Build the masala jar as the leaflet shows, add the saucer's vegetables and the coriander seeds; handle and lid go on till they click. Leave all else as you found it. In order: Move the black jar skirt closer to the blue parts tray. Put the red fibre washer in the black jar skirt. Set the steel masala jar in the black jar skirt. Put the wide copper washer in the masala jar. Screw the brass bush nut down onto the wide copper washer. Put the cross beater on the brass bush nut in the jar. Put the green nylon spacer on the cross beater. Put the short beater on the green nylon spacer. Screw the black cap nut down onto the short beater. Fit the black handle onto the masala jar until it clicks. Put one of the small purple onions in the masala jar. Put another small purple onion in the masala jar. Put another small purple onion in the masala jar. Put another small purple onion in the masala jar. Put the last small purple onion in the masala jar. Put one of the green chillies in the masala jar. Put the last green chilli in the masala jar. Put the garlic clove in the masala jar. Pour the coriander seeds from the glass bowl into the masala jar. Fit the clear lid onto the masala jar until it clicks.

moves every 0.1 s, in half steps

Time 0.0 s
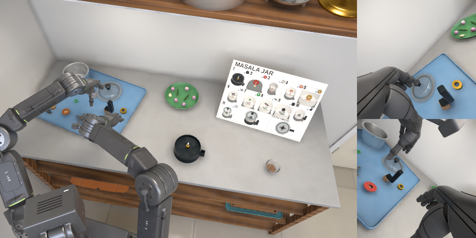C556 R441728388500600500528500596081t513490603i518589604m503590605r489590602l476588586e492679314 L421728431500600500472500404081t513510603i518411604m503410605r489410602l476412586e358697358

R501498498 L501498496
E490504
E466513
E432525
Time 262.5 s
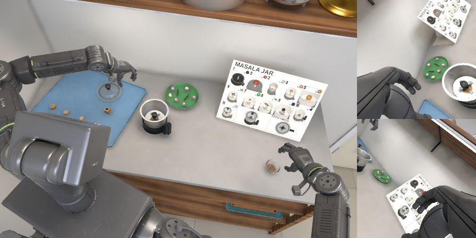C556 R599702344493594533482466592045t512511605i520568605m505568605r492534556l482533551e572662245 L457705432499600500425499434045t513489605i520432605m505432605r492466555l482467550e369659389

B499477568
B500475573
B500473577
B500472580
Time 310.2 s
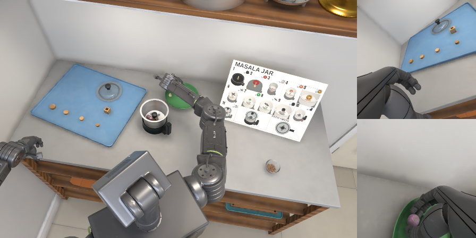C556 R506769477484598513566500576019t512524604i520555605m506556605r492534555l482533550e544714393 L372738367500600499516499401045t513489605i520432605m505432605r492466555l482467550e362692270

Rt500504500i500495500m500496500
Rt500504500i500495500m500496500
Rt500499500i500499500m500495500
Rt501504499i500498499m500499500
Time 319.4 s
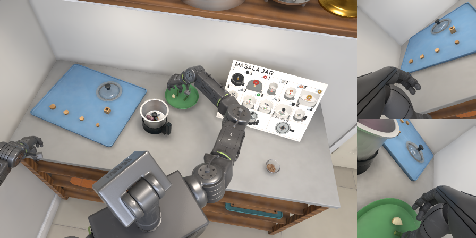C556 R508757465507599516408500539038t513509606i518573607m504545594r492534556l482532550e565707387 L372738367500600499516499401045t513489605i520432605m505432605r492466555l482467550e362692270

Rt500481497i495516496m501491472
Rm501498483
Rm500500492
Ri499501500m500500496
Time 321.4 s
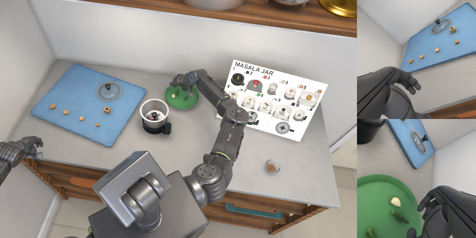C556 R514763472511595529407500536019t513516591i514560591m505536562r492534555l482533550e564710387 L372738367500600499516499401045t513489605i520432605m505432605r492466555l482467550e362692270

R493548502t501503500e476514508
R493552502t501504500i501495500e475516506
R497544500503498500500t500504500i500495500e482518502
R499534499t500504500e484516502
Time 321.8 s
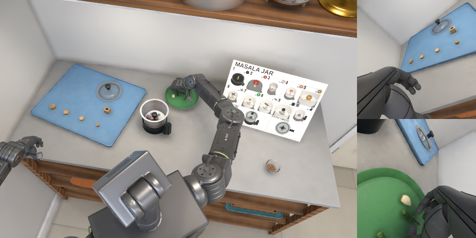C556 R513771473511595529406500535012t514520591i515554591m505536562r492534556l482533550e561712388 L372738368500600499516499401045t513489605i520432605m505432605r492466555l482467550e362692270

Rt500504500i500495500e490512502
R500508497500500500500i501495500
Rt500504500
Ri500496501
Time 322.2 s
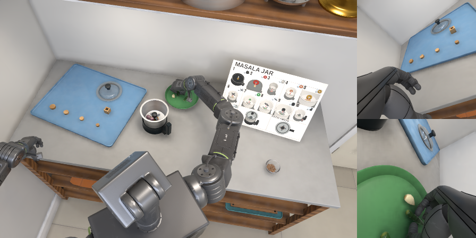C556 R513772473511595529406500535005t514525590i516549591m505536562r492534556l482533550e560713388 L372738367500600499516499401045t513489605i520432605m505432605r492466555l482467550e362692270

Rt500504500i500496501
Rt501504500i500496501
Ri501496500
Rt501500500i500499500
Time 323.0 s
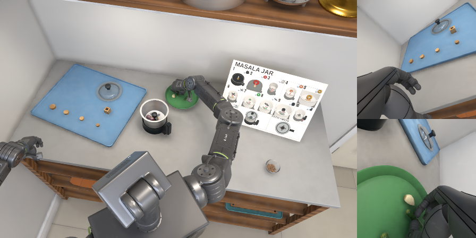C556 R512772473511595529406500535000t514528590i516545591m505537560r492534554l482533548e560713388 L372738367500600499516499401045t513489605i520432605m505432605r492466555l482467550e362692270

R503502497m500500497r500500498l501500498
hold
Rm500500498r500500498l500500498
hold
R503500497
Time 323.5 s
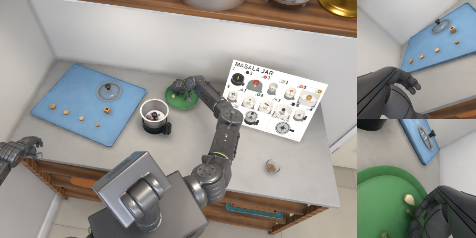C556 R512772473511595529406500535000t514528590i516545591m505537557r492534551l482533546e560713388 L372738367500600499516499401045t513489605i520432605m505432605r492466555l482467550e362692270

R503490497
R500476494m500500499r500501499l500501499
R490460482499502501500i501496498
R479444464497504500500t500502499i501496498
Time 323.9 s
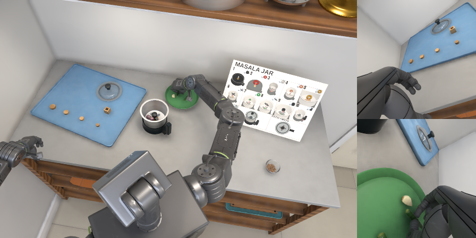C556 R512770472511595529406500535000t514529590i516545592m505537556r492534550l482534545e562712388 L372738368500600499516499401045t513489605i520432605m505432605r492466555l482467550e362692270

R465432441494506503500
R456420425493508504500m500500501l500500501
R449416412492508506500
R447412408490508504500
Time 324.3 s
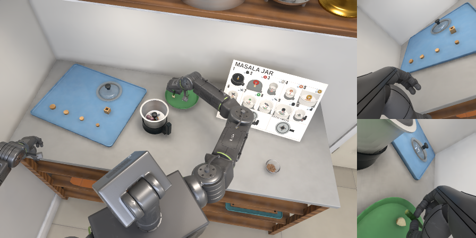C556 R506759462510596526408500539000t514528590i516545592m505537556r492535550l482534546e569706385 L372738367500600499516499401045t513489605i520432605m505432605r492466555l482467550e362692270

R446412406490508504500
R444412408490510504500t500503499
R444412408490510504500m500500499
R444412408490510504500l501500499
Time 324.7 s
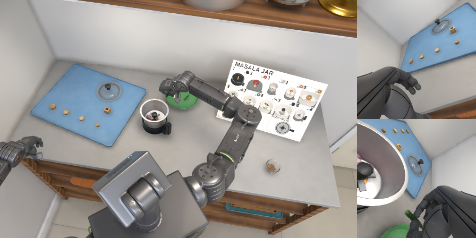C556 R497745447509597521410499543000t514528590i516545592m505537557r492535550l482534546e573702383 L372738367500600499516499401045t513489605i520432605m505432605r492466555l482467550e362692270

R444412408490508504500e499472504
R446412406490508504500
R444418405489510506500
R444432405489510506500
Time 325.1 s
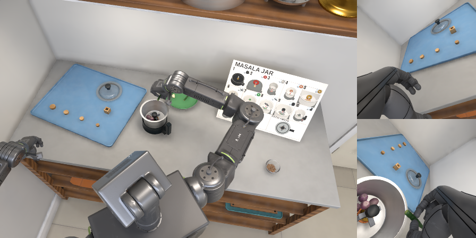C556 R488732433508598516412499548000t514528590i516545592m505537556r492535550l482534545e573698384 L372738367500600499516499401045t513489605i520432605m505432605r492466555l482467550e362692270

R453480419490508504500
R463532437
R478576462
R491598480
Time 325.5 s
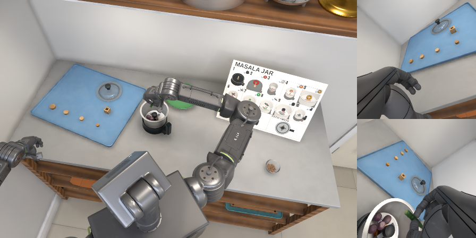C556 R482733422507599512414500551000t514528590i516545592m505537556r492535550l482534545e571699385 L372738367500600499516499401045t513489605i520432605m505432605r492466555l482467550e362692270

R497602492
R501596496m500500501l500500501
R500566497
R500536497
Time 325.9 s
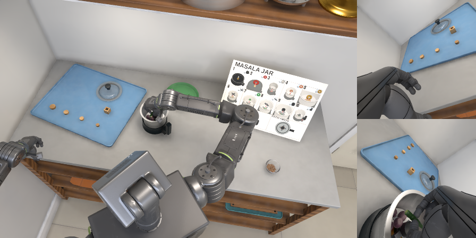C556 R481748421507599511414500551000t514528590i516545592m505537556r492535550l482534546e571704384 L372738367500600499516499401045t513489605i520432605m505432605r492466555l482467550e362692270

hold
hold
hold
hold
R501498499t500501500i500498499
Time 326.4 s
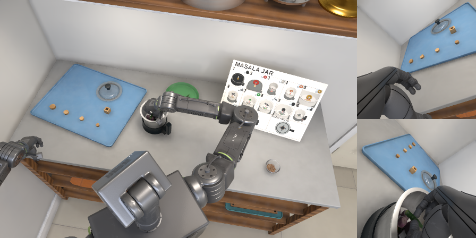C556 R481750421507599511414500551000t514528590i516545592m505537557r492535550l482534546e571705384 L372738367500600499516499401045t513489605i520432605m505432605r492466555l482467550e362692270

R501492499t501500500i500499500
R501476499t500499500i500501500e500486503
R501452499t500498500i500502500
R501420499t500498500i500503500
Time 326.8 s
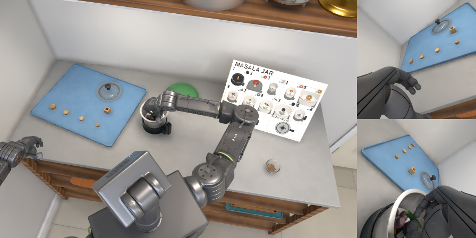C556 R481747421506599511414500551002t514527591i516546592m505537557r492535550l482534546e571703385 L372738367500600499516499401045t513489605i520432605m505432605r492466555l482467550e362692270

R506398503t500497500i500503500
R527408523499500501500t500492501i499511500m500500502r500500502l500500501
R553440548496500502500t499489500i498514500m500500504r500499503l500499502
R578490572494500503500t499492500m500500504r500498503l500499503
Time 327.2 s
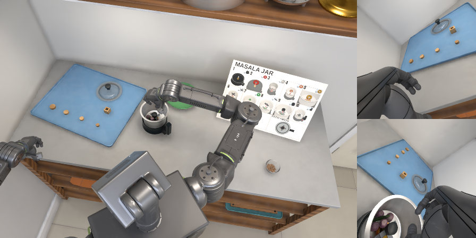C556 R484733424506599511414500551014t514520591i515556592m505536558r492534552l482534547e573698384 L372738367500600499516499401045t513489605i520432605m505432605r492466555l482467550e362692270

R594534587493500504500t499497499m500500503r500499503
R601564594493502504500m500500502
R604578597493502504500l500500501
R604582597494502503500r500501501
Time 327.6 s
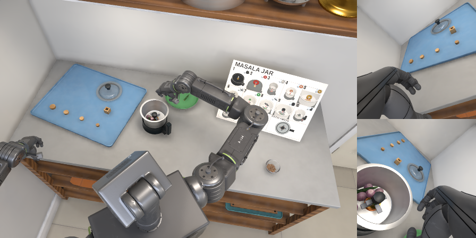C556 R499741438504600506414500551020t513517590i514562592m505536562r492533554l482533549e577700381 L372738367500600499516499401045t513489605i520432605m505432605r492466555l482467550e362692270

R604582597496500504500
R604582597496500504500e485522507
R602580595496500504500
R591572584496502504500
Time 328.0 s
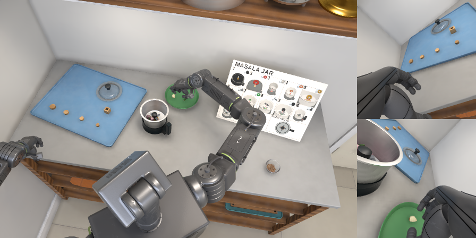C556 R513752452501600503414500551020t513517590i514562592m505536562r492534555l482533549e576703381 L372738367500600499516499401045t513489605i520432605m505432605r492466555l482467550e362692270

R575560566496502502500
R548538543
R524520521
hold
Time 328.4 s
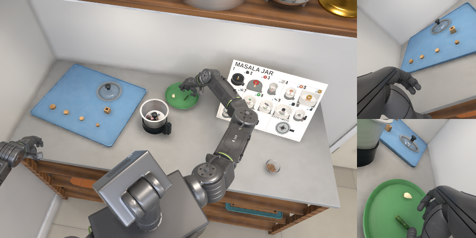C556 R525761463500600500414500551020t513517590i514562592m505536562r492534555l482533549e571707384 L372738368500600499516499401045t513489605i520432605m505432605r492466555l482467550e362692270

hold
hold
hold
R496518499t501505500i500495500
R492536500
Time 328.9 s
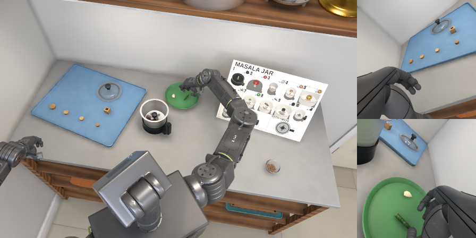C556 R525762463500600500414500551019t513517590i514561592m505536562r492534555l482533549e570707384 L372738367500600499516499401045t513489605i520432605m505432605r492466555l482467550e362692270

R492550500500498500500i501495500
R492552500i501495500
R496544499t500502500i501495500
R497532497i500495500
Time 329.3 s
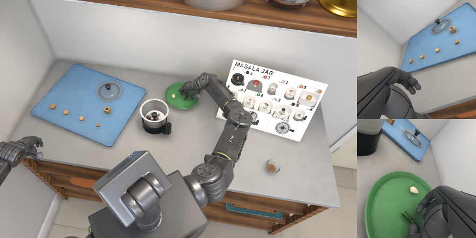C556 R524769464500600500414500551012t514522590i515555592m505536562r492534555l482533549e567711385 L372738368500600499516499401045t513489605i520432605m505432605r492466555l482467550e362692270

R500518497t500503500i500495500
Rt500503500i500495500
Rt501504500i501495500
Rt500504500i500495500
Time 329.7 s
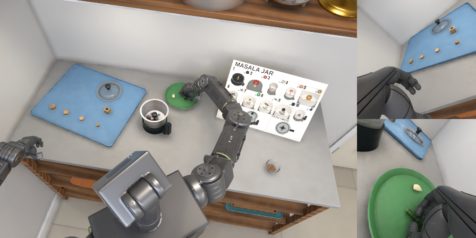C556 R523773464500600500414500551005t514525590i515548592m505536562r492534555l482533549e566712385 L372738367500600499516499401045t513489605i520432605m505432605r492466555l482467550e362692270

Ri500495500
Rt500503500i501495500
Rt500500499i500499499
Rt501502498i501498498m500500498r500500498l501500498
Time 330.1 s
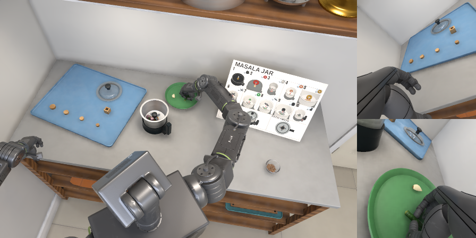C556 R523773464500600500414500551001t514527591i516545592m506536562r492534555l482533549e566712385 L372738367500600499516499401045t513489605i520432605m505432605r492466555l482467550e362692270

Rm500500497
Rt501505499i501496499r500500497
Rt500504499m500500497l500500498
Rm500500497r500500498
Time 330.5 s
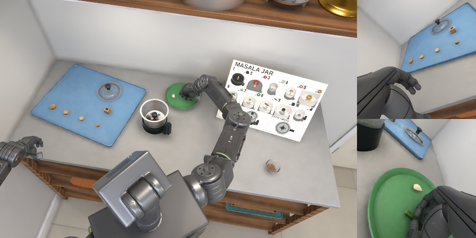C556 R523773464500600500414500551000t515528590i517544592m506537559r492534552l482533547e566712385 L372738367500600499516499401045t513489605i520432605m505432605r492466555l482467550e362692270

R500498497r500500498
R499488499l500501499
R497474494
R485458483501498501500
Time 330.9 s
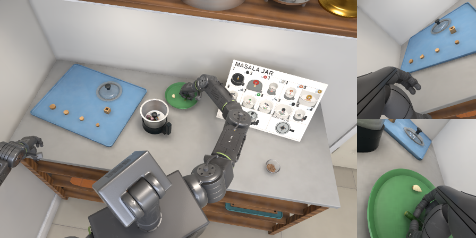C556 R523772464500600500414500551000t514528590i517544592m506537557r492534551l482534546e567712385 L372738368500600499516499401045t513489605i520432605m505432605r492466555l482467550e362692270

R472444468501496501500m500501499r499501499l500500499
R454432450500494500500e535464487
R441422435500492500500
R432416424500490500500
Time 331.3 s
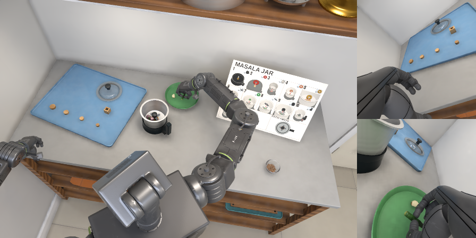C556 R517762458500600501413500548000t514528590i517544592m506537556r491535550l482534545e572707383 L372738367500600499516499401045t513489605i520432605m505432605r492466555l482467550e362692270

R429414421499490501500
R428412420499488501500
R428412420499488501500
R428412420499488501500
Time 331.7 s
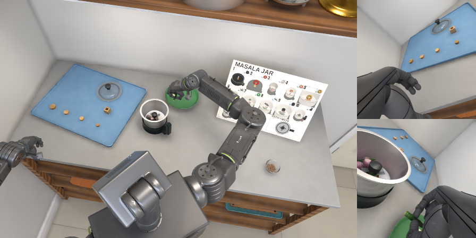C556 R506748445500600501410500543000t514528590i517544592m506537556r491535550l482534545e577702381 L372738367500600499516499401045t513489605i520432605m505432605r492466555l482467550e362692270

R428412420497490500500
R425412420497490500500
R425414420500490500500
R423418418500488500500e476478519
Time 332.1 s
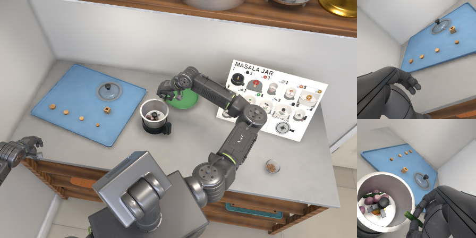C556 R494735433500600501408500538000t514528590i517544592m506537556r491535550l482534545e576699382 L372738367500600499516499401045t513489605i520432605m505432605r492466555l482467550e362692270

R426434418500488500500t502503499i500496498
R438480429499490501500
R452532446499492501500
R472576468
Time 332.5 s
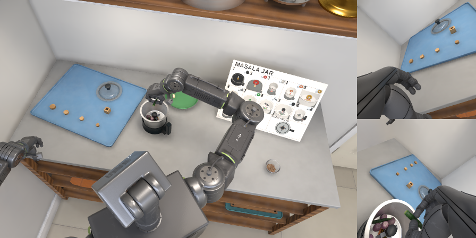C556 R484729422500600501406500533001t516528590i516544592m506537556r491535550l482534545e573697384 L372738367500600499516499401045t513489605i520432605m505432605r492466555l482467550e362692270

R487598482
R496604493
R498594496
R501568496
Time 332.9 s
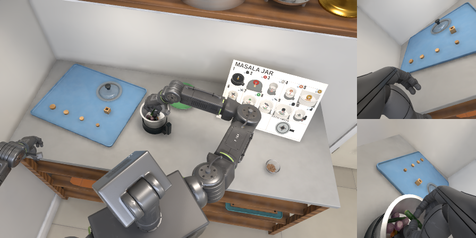C556 R482745420500600500405500532001t516528590i516544592m506537556r491535550l482534545e572702384 L372738367500600499516499401045t513489605i520432605m505432605r492466555l482467550e362692270

hold
hold
hold
R501500499
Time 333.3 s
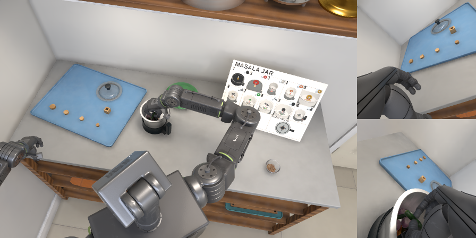C556 R482750420500600500405500532001t516528590i516544592m506537556r491535550l482534545e573704383 L372738367500600499516499401045t513489605i520432605m505432605r492466555l482467550e362692270

hold
Rt500503499i500497498
R501496499t500501500i500499500
R501492499t500499500i500501500
R501476499t500499500
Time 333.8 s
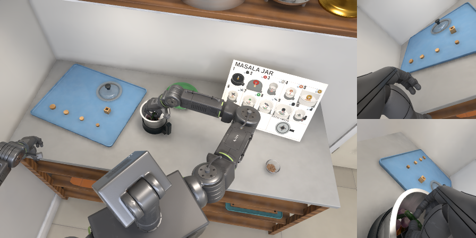C556 R482750420500600500405500532002t515527591i516545592m506537556r491535550l482534545e573704383 L372738367500600499516499401045t513489605i520432605m505432605r492466555l482467550e362692270

R501456499t500498500i500502500
R500424500t500497500i500503500e496470507
R503402503t500494500i499507500m500500501r500500501l500500501e496468507
R513398521504496498500t499490501i498513500m500499504r500500502l500499503e496464507
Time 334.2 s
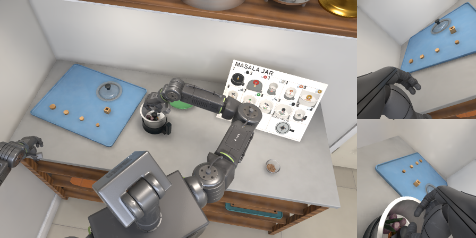C556 R482740420500600501405500532007t515523591i516548592m506537556r491535550l482534545e573700384 L372738367500600499516499401045t513489605i520432605m505432605r492466555l482467550e362692270

R528414543508490497500t498493500i498512499m500500505r500500503e494478506
R543466571514486497500t499498499m500500504l501499503e497488503
R554518591517482497500m500500503e501506499
R562560603520480497500i500501500r500500502
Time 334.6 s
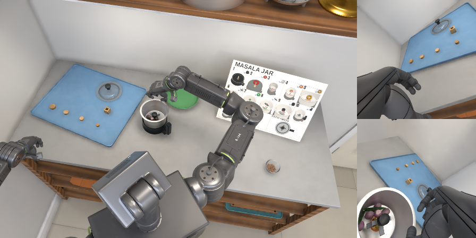C556 R488733432501600508403499525018t514518590i514560591m506537561r491535553l482533549e573698384 L372738367500600499516499401045t513489605i520432605m505432605r492466555l482467550e362692270

R566578607523478497500t500501500l500500501
R567584609524478495500l500500501
R567586609524478495500m500500501r500500501l500500501
R567588609524480495500
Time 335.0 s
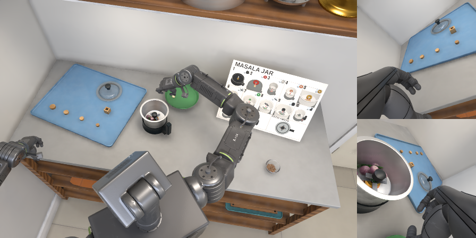C556 R499746450501598519401499512017t514519590i514560591m506537562r491535555l482533550e571702385 L372738367500600499516499401045t513489605i520432605m505432605r492466555l482467550e362692270

R567588606524480495500r500499501
R560584593521482495500
R550576575518486495500
R532554547
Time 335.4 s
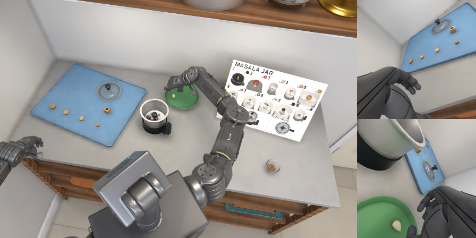C556 R507759465500596529400499503017t514519590i514560591m506537563r491534555l482533550e564708388 L372738368500600499516499401045t513489605i520432605m505432605r492466555l482467550e362692270

hold
R507512507504498498500
hold
hold
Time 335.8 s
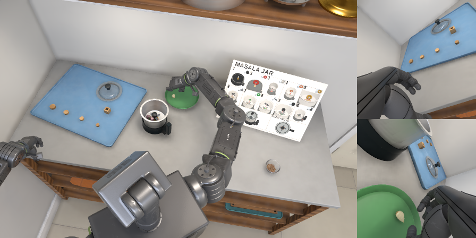C556 R509762467501595531400500501017t514519590i514560591m506537563r491534555l482533550e561710388 L372738367500600499516499401045t513489605i520432605m505432605r492466555l482467550e362692270

hold
R493520499500502500500t500503500i500497500
R489540500t500502500i500498500m500500499
R489550500t500504499i501497499m500500497r500500498l501501498
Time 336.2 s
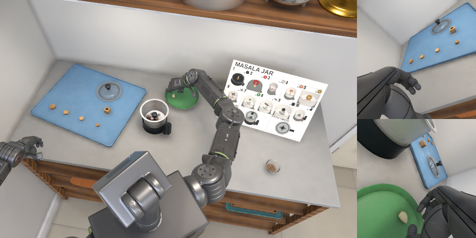C556 R508765467501595531400500502014t514521590i514558591m506537562r491534555l482533550e560711388 L372738367500600499516499401045t513489605i520432605m505432605r492466555l482467550e362692270

R493546499501502501500t500499500i500499500m499500500r501500500l501500500
R497538497t500501499i500497499m499500500r500500499
R500530497t500500501i500500501m500500502r500500501l500500501
Rt500501500i500499500
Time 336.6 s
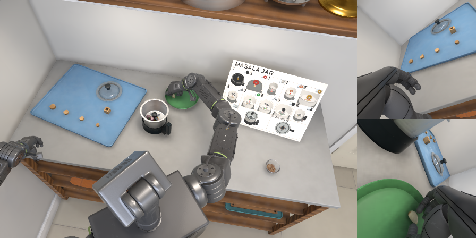C556 R507771467500595531400500502012t514522590i514556591m505537562r492534555l482533550e558715388 L372738367500600499516499401045t513489605i520432605m505432605r492466555l482467550e362692270

R500510497t500500501i500501501
hold
hold
Rt500503500i500498500
R501502499t500505500i500495500
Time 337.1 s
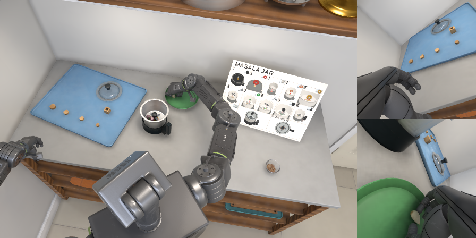C556 R507772467500595531400500503011t514523591i514556591m505537563r492534555l482533550e557715388 L372738367500600499516499401045t513489605i520432605m505432605r492466555l482467550e362692270

hold
Ri501496501
Ri501496501
Rt501501500i501496501
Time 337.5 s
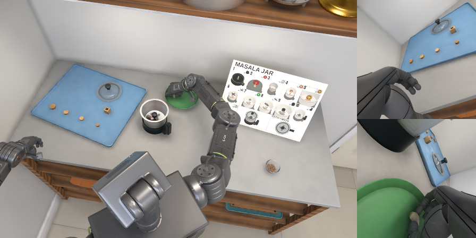C556 R507772467500595531400499503005t514526591i515552591m505537563r492534555l482533550e557715388 L372738367500600499516499401045t513489605i520432605m505432605r492466555l482467550e362692270

Rt501498499i500499499
Rt501501498i500498498m500500498r500500498l500500499
Ri500499499m500500497l500500498
Rt500503499i500498500r500500497
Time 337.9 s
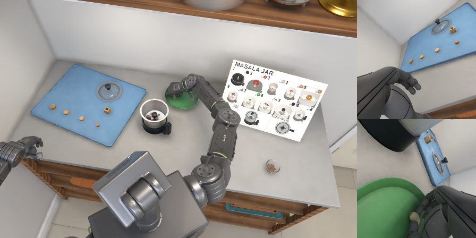C556 R507773467500595531400500503005t515526589i515550590m505537561r492534554l482533549e557715388 L372738367500600499516499401045t513489605i520432605m505432605r492466555l482467550e362692270

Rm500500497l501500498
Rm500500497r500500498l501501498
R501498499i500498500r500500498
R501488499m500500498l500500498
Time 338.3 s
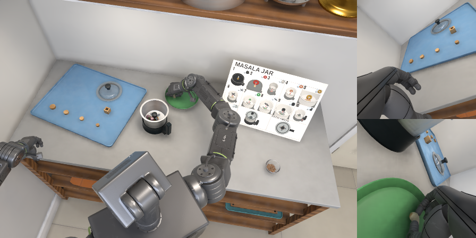C556 R507772467500595531400500503004t514527589i515550591m505537557r492534551l482534546e557715388 L372738367500600499516499401045t513489605i520432605m505432605r492466555l482467550e362692270

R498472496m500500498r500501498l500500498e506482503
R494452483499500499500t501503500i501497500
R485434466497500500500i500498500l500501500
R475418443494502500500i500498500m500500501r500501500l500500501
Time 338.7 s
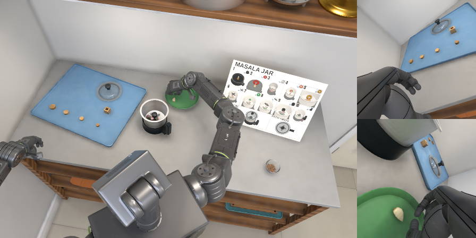C556 R506765465501595531400500503000t515529589i516548591m506537556r492535550l482534545e561712388 L372738368500600499516499401045t513489605i520432605m505432605r492466555l482467550e362692270

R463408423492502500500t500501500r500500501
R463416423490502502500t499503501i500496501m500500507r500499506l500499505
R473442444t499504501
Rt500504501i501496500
